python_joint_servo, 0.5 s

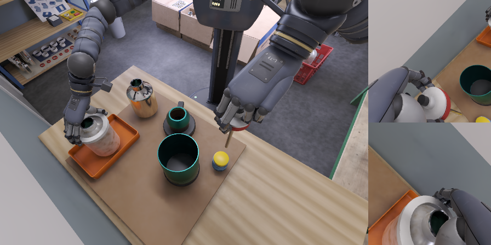R joints 74 42 -74 70 55 -61 40, 713 -313 163, 0 0 -100, 99 -14 0, 96, tips 15 -22 117, 21 114 119, 4 114 120, -12 111 119, -28 107 101. L joints 93 29 -62 69 77 -82 7, 674 149 398, 0 0 -100, -86 51 0, 54, tips 16 -12 125, 25 -81 126, 6 -81 126, -10 -43 56, -22 -41 51. Torso joints 700. Base. Camera 901 138 701, -49 -23 -84, -34 94 -6
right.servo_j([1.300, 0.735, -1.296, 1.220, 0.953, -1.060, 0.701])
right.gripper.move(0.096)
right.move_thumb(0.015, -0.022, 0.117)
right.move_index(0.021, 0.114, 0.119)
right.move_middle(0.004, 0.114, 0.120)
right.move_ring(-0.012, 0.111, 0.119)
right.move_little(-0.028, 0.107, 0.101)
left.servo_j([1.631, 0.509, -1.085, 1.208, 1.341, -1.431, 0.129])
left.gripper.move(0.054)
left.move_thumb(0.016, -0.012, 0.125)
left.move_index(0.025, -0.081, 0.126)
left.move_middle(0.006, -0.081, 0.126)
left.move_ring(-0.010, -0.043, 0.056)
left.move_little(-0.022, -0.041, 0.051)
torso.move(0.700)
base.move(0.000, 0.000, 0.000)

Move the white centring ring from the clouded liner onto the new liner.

right.servo_j([1.345, 0.763, -1.265, 1.273, 0.987, -1.124, 0.675])
right.move_thumb(0.014, -0.011, 0.120)
right.move_index(0.021, 0.102, 0.124)
right.move_middle(0.004, 0.107, 0.123)
right.move_ring(-0.012, 0.108, 0.120)
right.move_little(-0.028, 0.104, 0.103)
left.servo_j([1.631, 0.510, -1.084, 1.212, 1.341, -1.432, 0.131])
left.gripper.move(0.039)
left.move_thumb(0.021, -0.062, 0.108)
left.move_index(0.021, -0.054, 0.120)
left.move_middle(0.006, -0.055, 0.118)
left.move_little(-0.021, -0.042, 0.052)
